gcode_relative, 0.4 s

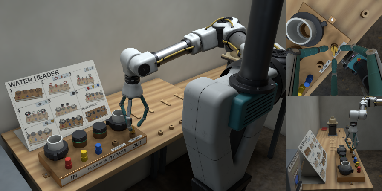R 520 -130 102, 1 0 -100, -99 -12 -1, 38, tips 0 -25 200, 22 13 199, -22 13 199. Base. Camera -284 510 787, 67 -58 -47, -65 -76 1

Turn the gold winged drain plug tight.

G91 G1 X0.6 Y-0.6 Z-13.1 A-0.4 B-0.3 C10.5 S37.8
